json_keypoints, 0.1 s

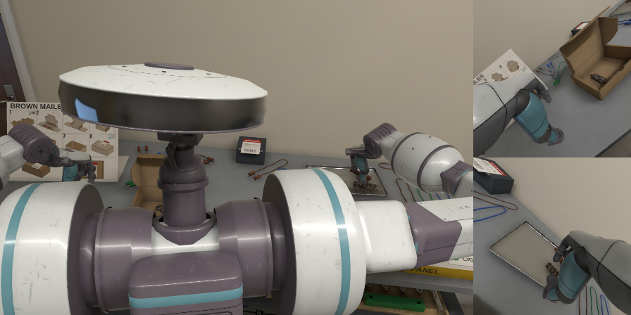R 700 -624 947, 1 -12 -99, 99 -14 3, 20, tips 24 30 133, 26 86 135, 9 54 93. L 638 326 1005, 0 0 -100, -92 40 0, 49, tips 21 -10 153, 21 -105 155, 9 -54 93. Base. Camera -353 -10 1711, 84 -13 -53, -13 -99 3
{"right": {"points": [698.5, -609.7, 1066.1, 680.1, -620.8, 946.3, 719.4, -626.3, 947.4], "thumb": [24.2, 30.0, 133.4], "index": [25.5, 86.1, 135.0], "middle": [8.8, 54.2, 92.6]}, "left": {"points": [637.6, 326.7, 1125.3, 606.2, 339.9, 1005.2, 669.3, 312.6, 1005.4], "thumb": [21.1, -10.5, 153.3], "index": [21.4, -105.4, 154.7], "middle": [8.6, -53.8, 92.8]}, "base": [0.0, 0.0, 0.000]}

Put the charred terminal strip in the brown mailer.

{"right": {"points": [717.7, -674.6, 1061.3, 695.7, -679.0, 941.7, 733.3, -692.4, 941.9], "index": [25.6, 86.0, 135.0], "middle": [8.8, 54.6, 92.3]}, "left": {"points": [637.9, 326.8, 1125.1, 606.3, 339.9, 1005.0, 669.6, 312.6, 1005.2], "thumb": [21.3, -10.9, 153.3], "index": [21.4, -105.2, 154.7]}, "base": [-0.1, 0.2, 0.000]}
